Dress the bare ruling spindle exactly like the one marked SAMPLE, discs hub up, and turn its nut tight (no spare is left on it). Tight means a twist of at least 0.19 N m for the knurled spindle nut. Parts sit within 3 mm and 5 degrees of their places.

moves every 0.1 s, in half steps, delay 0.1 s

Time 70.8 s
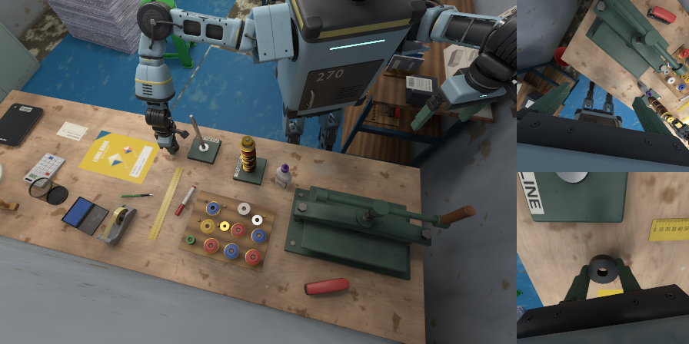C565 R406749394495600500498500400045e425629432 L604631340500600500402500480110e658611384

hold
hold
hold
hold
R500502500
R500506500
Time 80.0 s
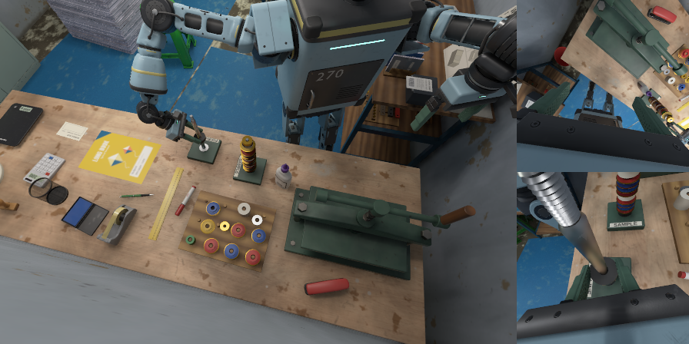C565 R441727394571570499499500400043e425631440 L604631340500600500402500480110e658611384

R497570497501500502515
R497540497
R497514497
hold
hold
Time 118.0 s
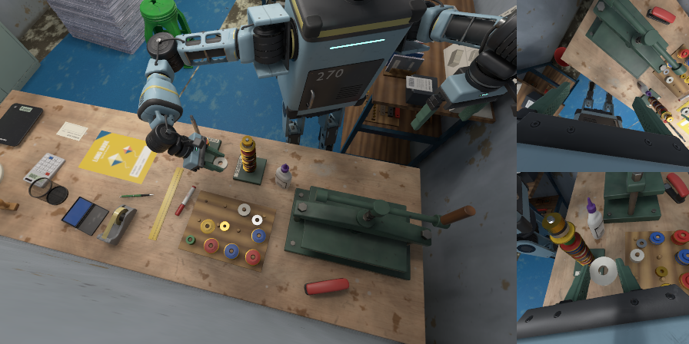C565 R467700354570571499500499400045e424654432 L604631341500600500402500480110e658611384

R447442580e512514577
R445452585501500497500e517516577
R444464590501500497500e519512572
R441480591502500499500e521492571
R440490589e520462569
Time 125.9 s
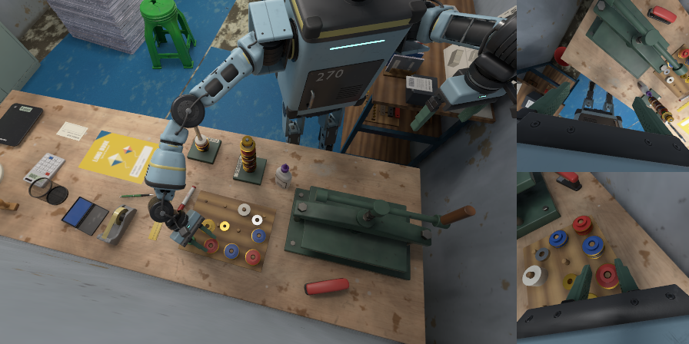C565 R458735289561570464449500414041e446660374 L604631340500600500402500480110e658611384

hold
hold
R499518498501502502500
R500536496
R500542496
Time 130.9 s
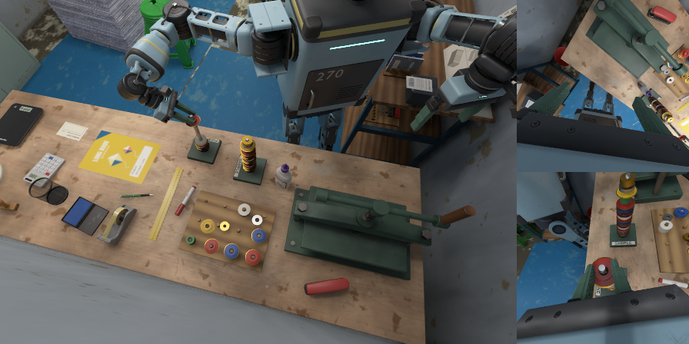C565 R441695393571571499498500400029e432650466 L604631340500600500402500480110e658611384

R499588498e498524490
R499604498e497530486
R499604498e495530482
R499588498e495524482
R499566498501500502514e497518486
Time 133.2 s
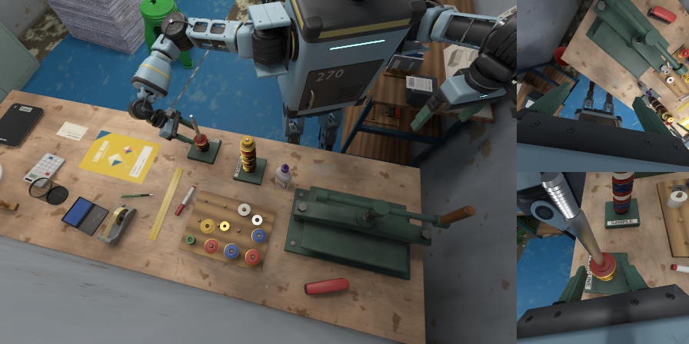C565 R434721392570571498497500400062e430657459 L604631341500600500402500480110e658611384

R485504411499512498500e484512436
R507510396500514500500
R520512396501516502500
R534512399501516502500
R547514405498516501500
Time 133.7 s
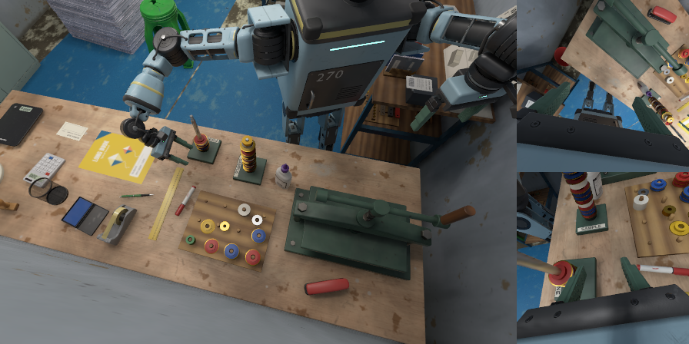C565 R433722367570571490486500401062e425658441 L604631340500600500402500480110e658611384

R561514413498516501500e496502456
R570512420500516500500
R575510422500516500500e497480452
R577514426500516500500e499468442
R576514426498516501500e503468435
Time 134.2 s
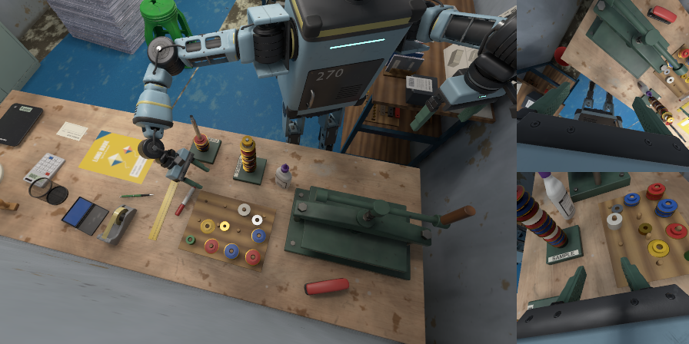C565 R451725345568571480472500404062e424655427 L604631340500600500402500480110e658611384

R577514428500514500500
R578510425498514501500
R579514427498516501500
R577516428500516500500
R576514426500516500500
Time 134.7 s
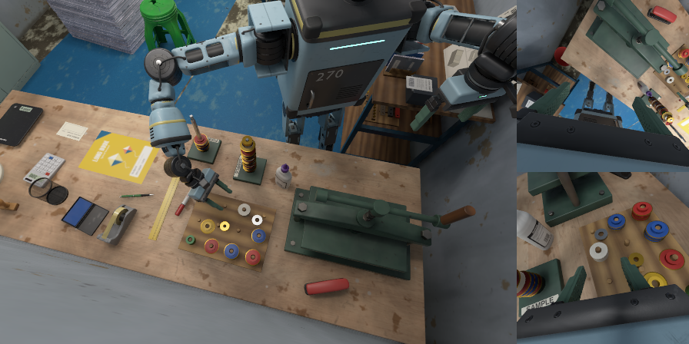C565 R472729325564571471459500409062e426651409 L604631340500600500402500480110e658611384

R575512426500516500500
R577512428500514500500
R575512428498514501500
R573512429498514501500
R561510440500512500500
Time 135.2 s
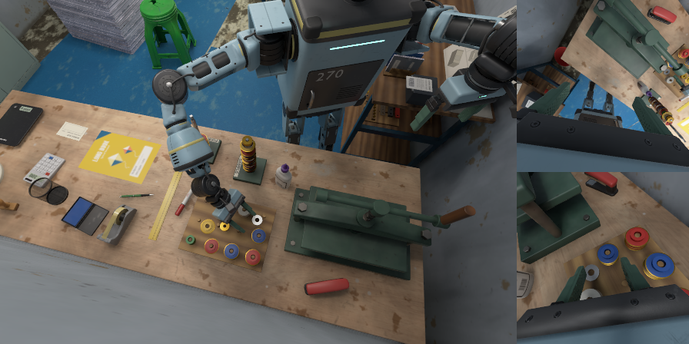C565 R493733306560571463447500415062e434651388 L604631340500600500402500480110e658611384

R544508458500510500500
R521504477
hold
R500500500
hold
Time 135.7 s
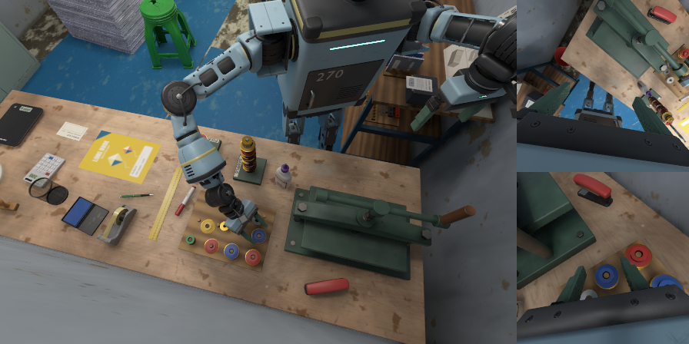C565 R501734298558571459443500418062e441651378 L604631340500600500402500480110e658611384

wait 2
R498502501
R498504501
R498504501
R500502500
hold
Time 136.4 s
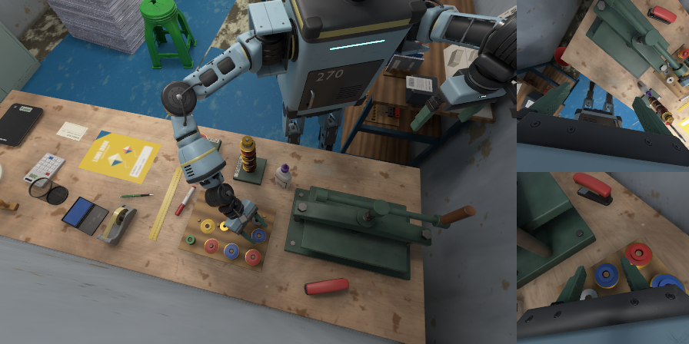C565 R501735298558571459443500418062e441652378 L604631340500600500402500480110e658611384

hold
R500516500
R502532499
R500546500
R502546499
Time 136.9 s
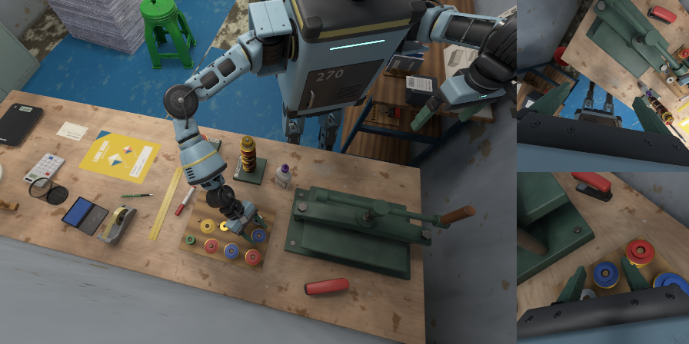C565 R501740298558571459443500418062e442654377 L604631340500600500402500480110e658611384

R502544499
R499534498
R500520500
hold
hold
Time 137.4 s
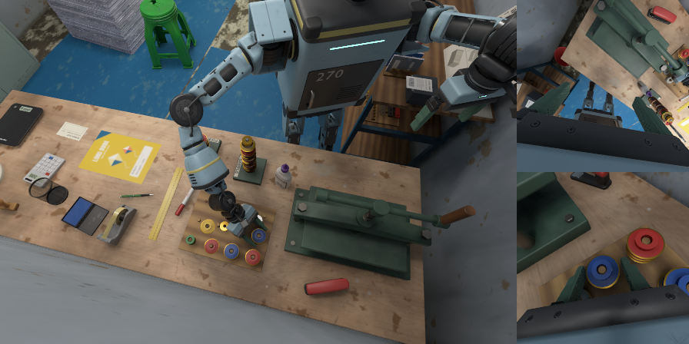C565 R501748298558571459443500418061e444661376 L604631340500600500402500480110e658611384

R500502500500500500478
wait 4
R499502498500500500491
hold
hold
R499476498
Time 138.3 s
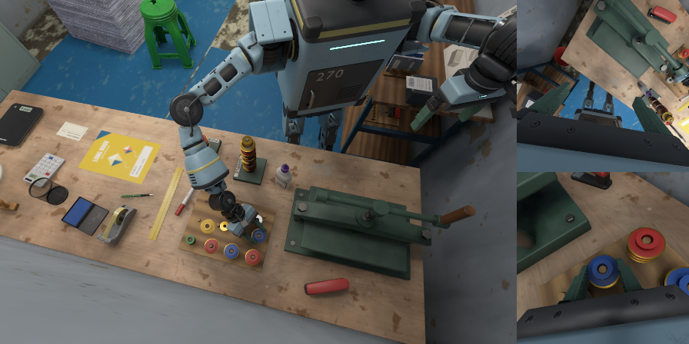C565 R501748298558570460443500418047e444661376 L604631341500600500402500480110e658611384

R500448500
R499416503e481438512
R494404513500498500500e473438525
R482412537500492500500e460458552
R464432563500486500500e450486577
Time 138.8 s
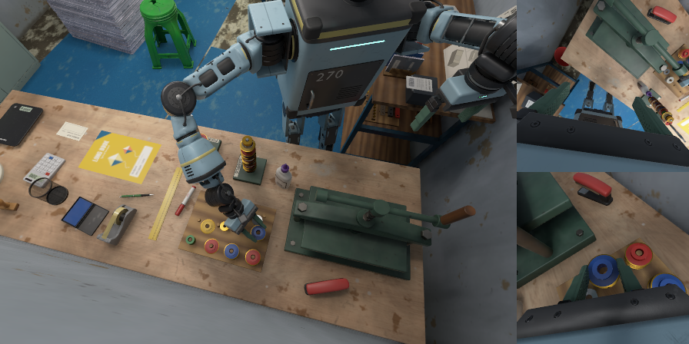C565 R500733299558570459443500418047e440650379 L604631340500600500402500480110e658611384

R452444576499482498500
R450450581502480499500
R450454583502480499500
R450452583500480500500
R450452583500480500500
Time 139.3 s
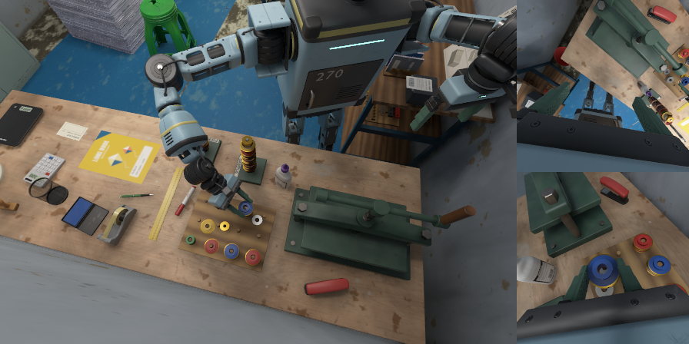C565 R488717318563571469456500410047e428649402 L603631340500600500402500480110e658611384

R449452586500480500500
R449452584501480497500e489518588
R449452584501480497500e495518581
R449452584500480500500e500518577
R449454584500480500500e503514570
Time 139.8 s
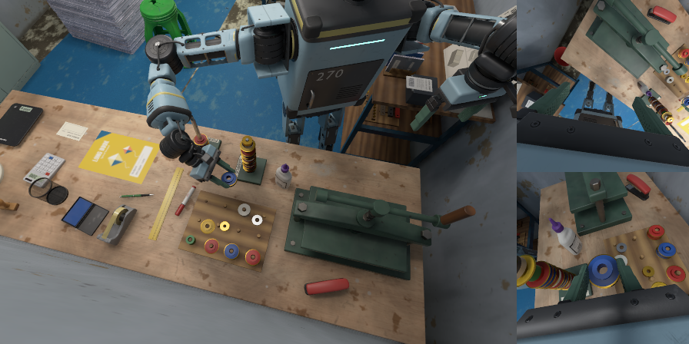C565 R475704340568570480472500404047e424653427 L604631340500600500402500480110e658611384

R449452584500480500500e506512566
R449450584500480500500e508508559
R447454586502480499500e510506558
R446458587502480499500e511506551
R444466588500482500500e513508551
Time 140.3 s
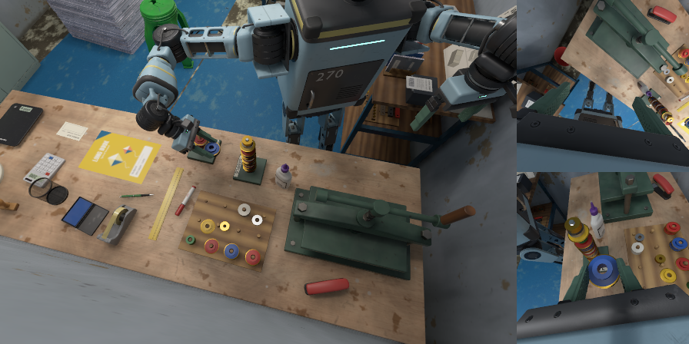C565 R460692363570571492489500401047e425656445 L604631340500600500402500480110e658611384

R444474588499486498500
R443486591e517488562
R444496588e518462564
R453500572e517452551
R464502552e513458534
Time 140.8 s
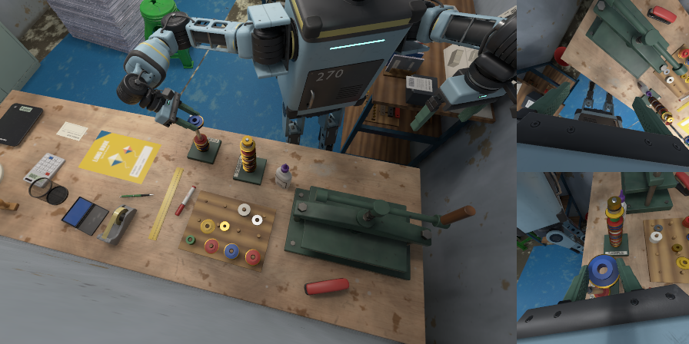C565 R445687386571570498498499400047e430654461 L603631341500600500402500480110e658611384

R480502527e506476517
hold
hold
hold
hold
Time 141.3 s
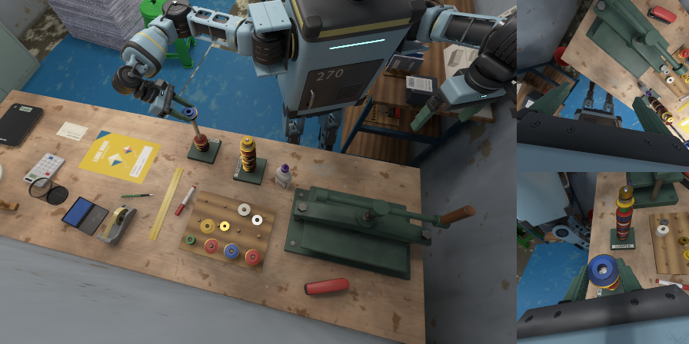C565 R440687393571570499498500400047e431648466 L604631340500600500402500480110e658611384

hold
R500498500
R501494497
hold
hold
hold
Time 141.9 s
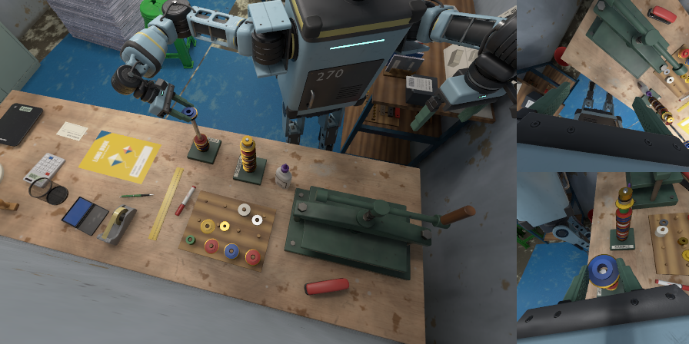C565 R440687393571570499498500400047e431648465 L604631340500600500402500480110e658611384

R501510502
R503522503
R503528501
R500530500501500502500
R500530500
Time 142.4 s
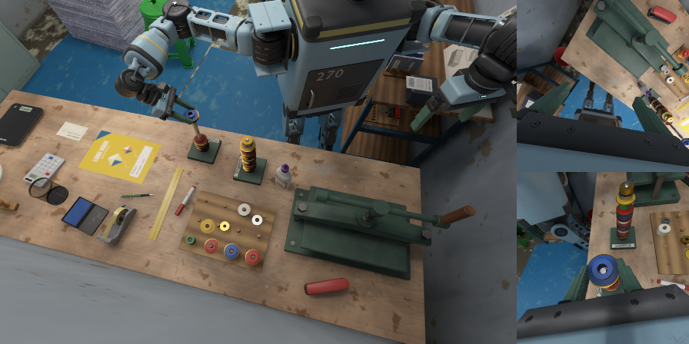C565 R441691393571570499498500400047e432649466 L604631340500600500402500480110e658611384

R500528500
R500528500
R499534498
R499552498
R499570498e499522492
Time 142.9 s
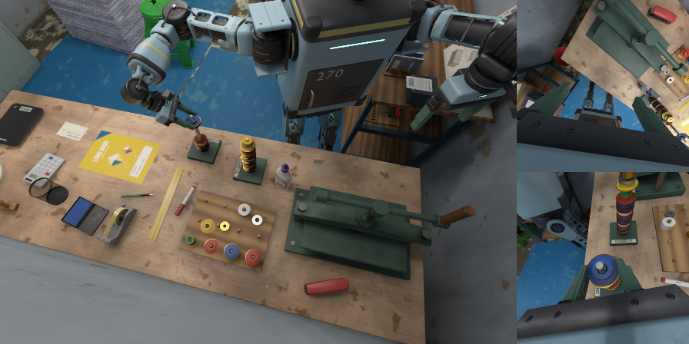C565 R441700393571571499498500400047e431650465 L604631341500600500402500480110e658611384

R499588498e498528488
R499596498e495528482
R499580498
R499560498500500500515
R499532498
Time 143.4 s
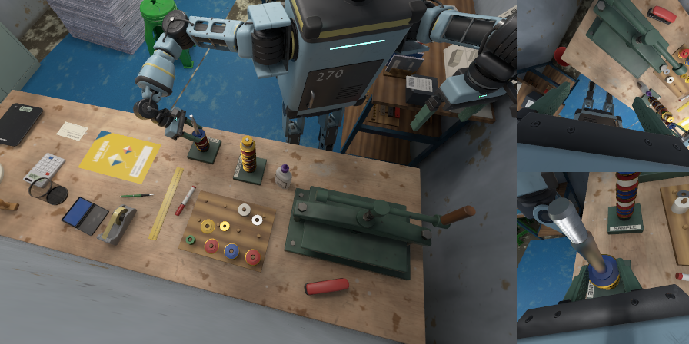C565 R441722393571570499498500400049e430656461 L603631341500600500402500480110e658611384

R500510500
hold
hold
hold
hold
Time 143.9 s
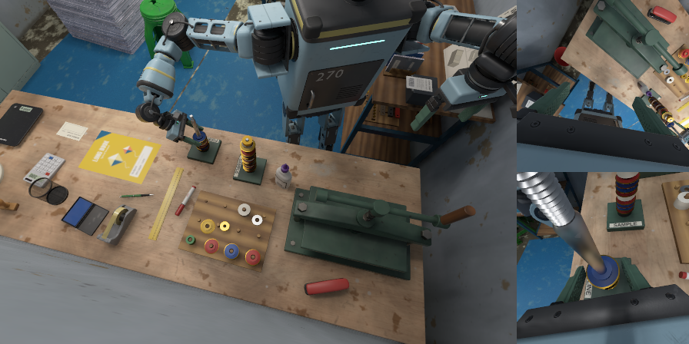C565 R441725393571570499498500400062e430657460 L604631340500600500402500480110e658611384

hold
hold
hold
R499500503
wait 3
R489488500
R474478499498500501479
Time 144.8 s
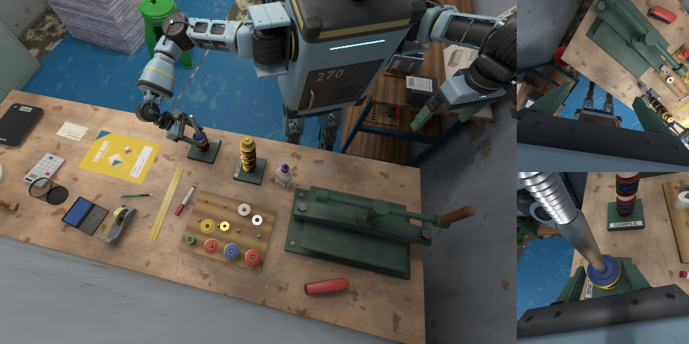C565 R441724393571570499498500400062e430657460 L604631340500600500402500480110e658611384

R452486486498502501500
R440502467500504500500
R455512432502510499500e481514432
R479516401500516500500
R501516384500518500500
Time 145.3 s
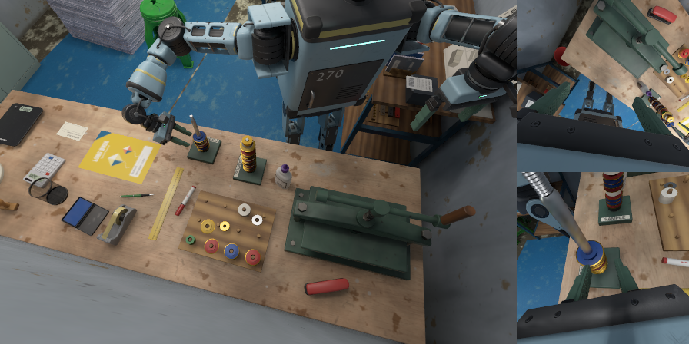C565 R430723386571570496494500400041e427658451 L603631341500600500402500480110e658611384

R514516385501518502500
R525516386501518502500
R530516388500520500500
R533514391498520501500e498474415
R535514390499518503500e504464409
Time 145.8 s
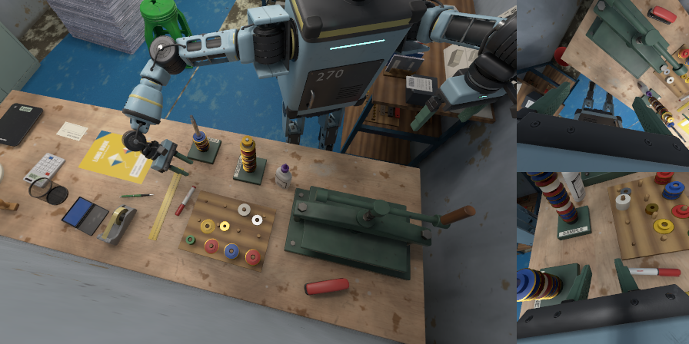C565 R434727352569570483476500403041e424655424 L604631340500600500402500480110e658611384

R538516391501518502500e510470404
R539516389498520501500
R538516391498520501500
R538518391500518500500e530508416
R540518391500518500500
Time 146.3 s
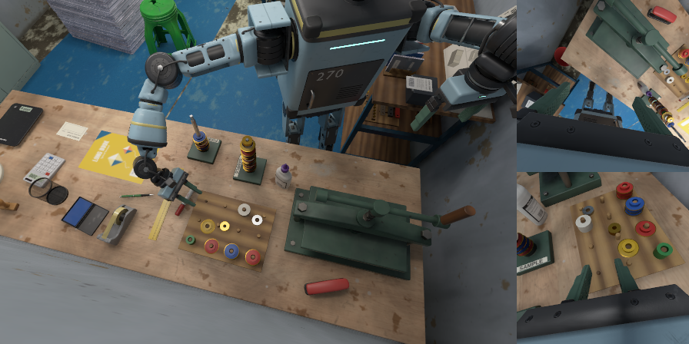C565 R444731326565571473462500407041e428651403 L604631340500600500402500480110e658611384

R541520388500520500500
R541516388500520500500
R537514396500518500500
R531512413498516501500
R522510434498512501500
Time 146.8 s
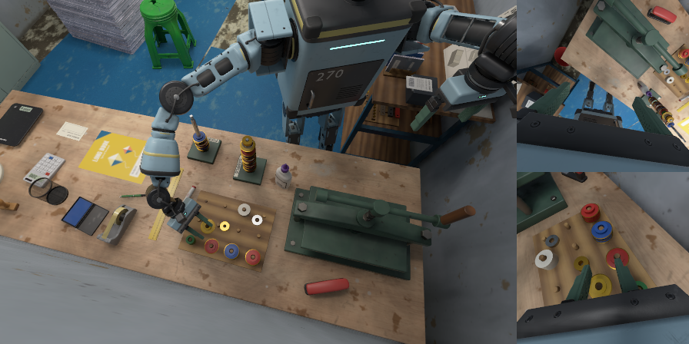C565 R455736297561571463448501415041e439657381 L604631340500600500402500480110e658611384

R510506464
hold
R498500501
hold
R500502500
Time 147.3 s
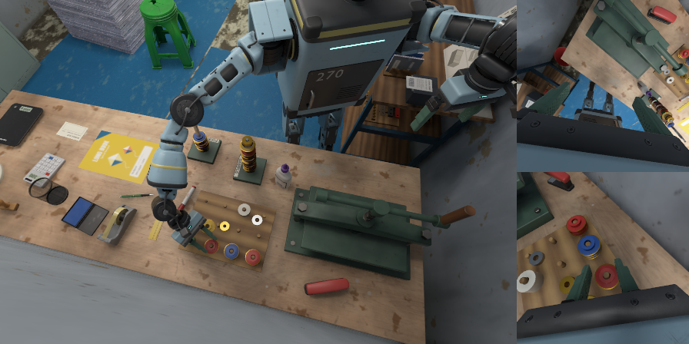C565 R458737289559570460443500418041e445660375 L604631340500600500402500480110e658611384

R500520500
R502538499
R502546499501502502500
R501540497
R500524500
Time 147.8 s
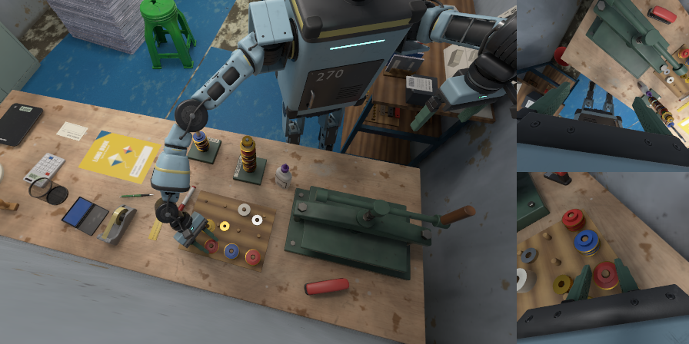C565 R458744289558571460443500418041e448665373 L604631340500600500402500480110e658611384

R500508500
hold
R500500500500500500480
hold
hold
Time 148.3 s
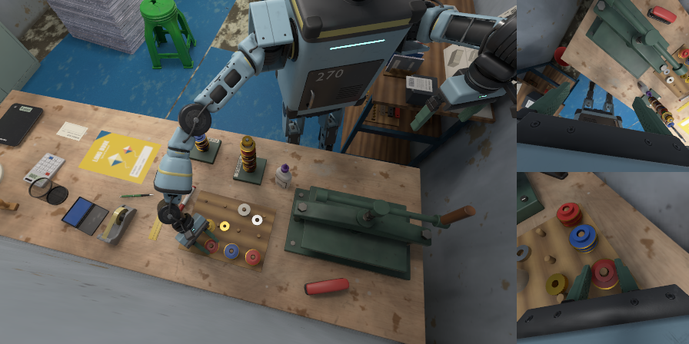C565 R458747288558571459442500418036e449667373 L604631340500600500402500480110e658611384

hold
R500496500
R500474500500500500492e488472502
R500444500
R500416506
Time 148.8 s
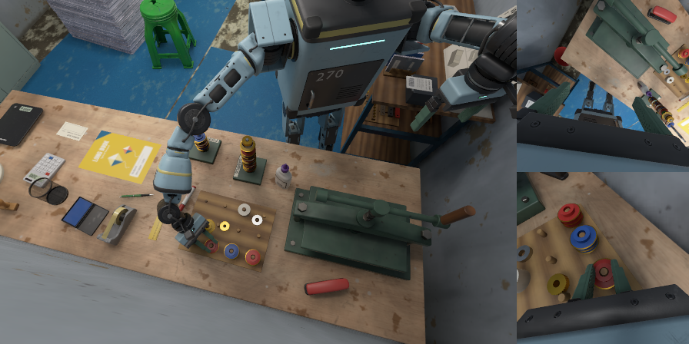C565 R458745288558571459442500418029e448665373 L604631340500600500402500480110e658611384

R498404518500498500500
R494414547501490497500
R491432576501482497500
R487442595500478500500
R487446599500478500500
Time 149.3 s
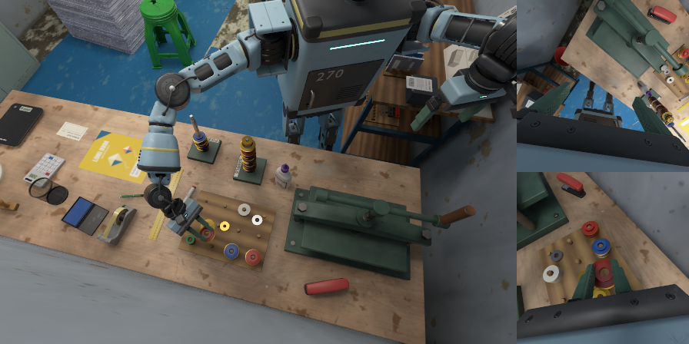C565 R457723298560571463447500415029e435650387 L604631340500600500402500480110e658611384

R487448599502478499500
R487448599502478499500
R485448600502478499500
R485448602501478497500
R485446600501478497500
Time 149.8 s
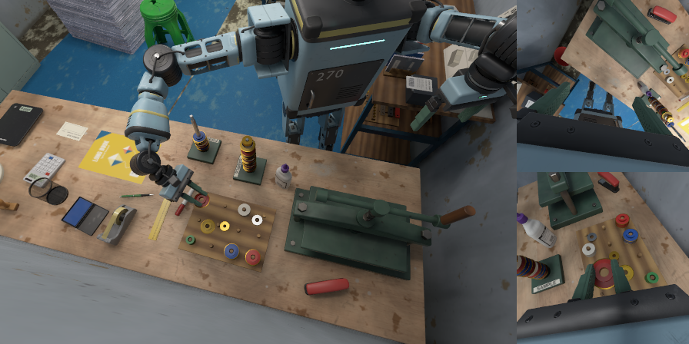C565 R452709324565571475465499406029e425650413 L604631340500600500402500480110e658611384

R485446600500478500500
R485448600500478500500e499518575
R484448603502478499500e502518568
R484448603502478499500e505514564
R484452603502478499500e508508565
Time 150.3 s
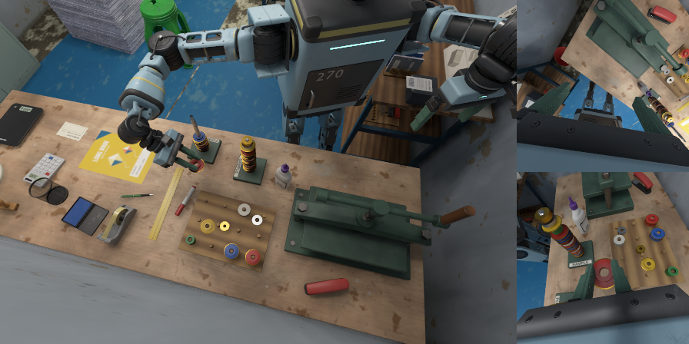C565 R448694351569571487483499401029e424654434 L604631340500600500402500480110e658611384

R482460605502480499500e511508567
R482472610502484499500
R480484610502490499500e521484584
R481494606e525456589
R485498589e524444574
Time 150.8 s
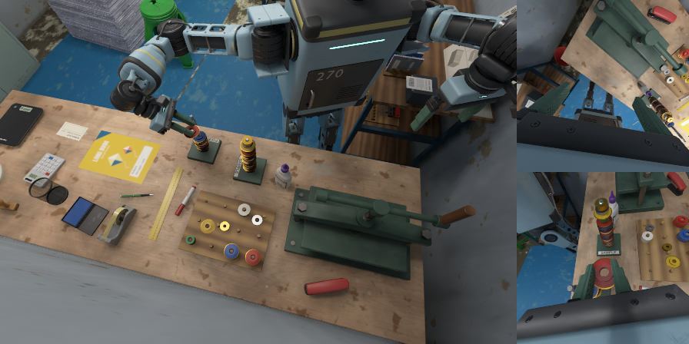C565 R444686379570571498497499400029e428655454 L604631340500600500402500480110e658611384

R488500564e521458554
R492502535
hold
hold
R500500500
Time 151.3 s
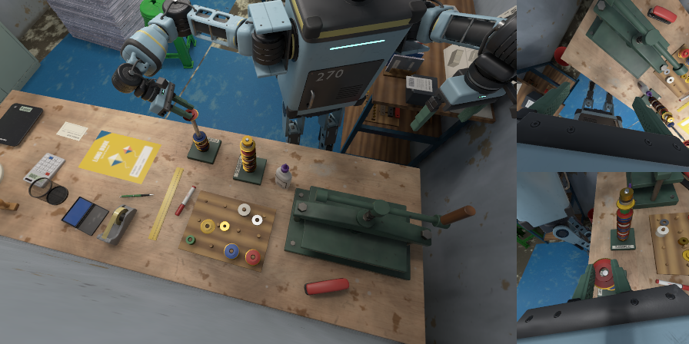C565 R441686393571571499498500400029e432647466 L604631340500600500402500480110e658611384

R501502502
R500512500
R500522500
R502528499
R502528499
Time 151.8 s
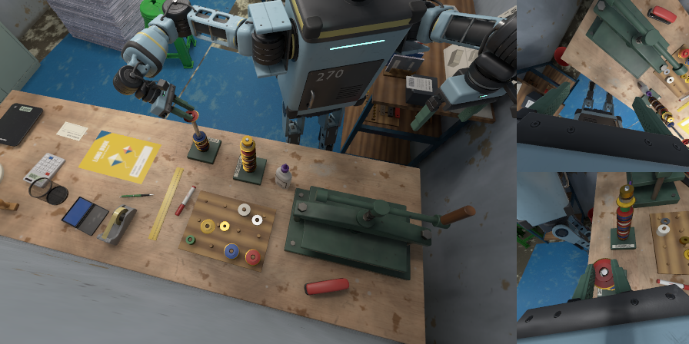C565 R441688393571571499498500400029e432648466 L604631340500600500402500480110e658611384

R500528500
R500530500
R500544500
R500562500
R500580500
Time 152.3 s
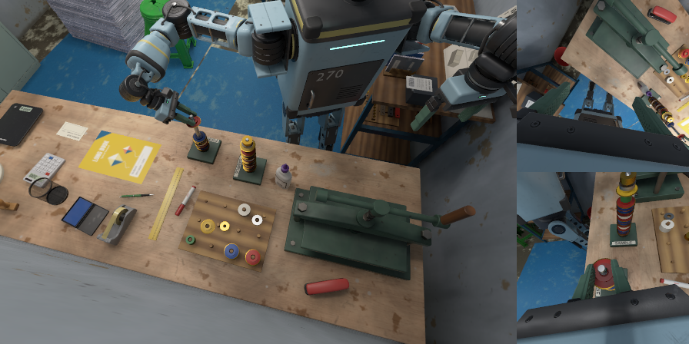C565 R441697393571571499498500400029e432649465 L604631340500600500402500480110e658611384

R500588500e496528489
R500576500
R500556500499500503515
R500530500499500503514
hold
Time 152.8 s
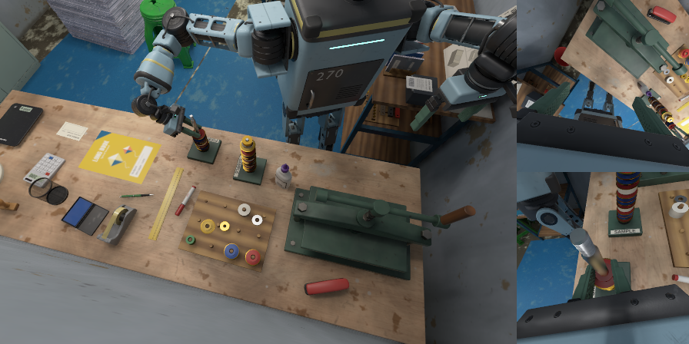C565 R441717393571571499498500400031e431655463 L603631340500600500402500480110e658611384

hold
R500500500
hold
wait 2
R489488500
R474476499500500500515
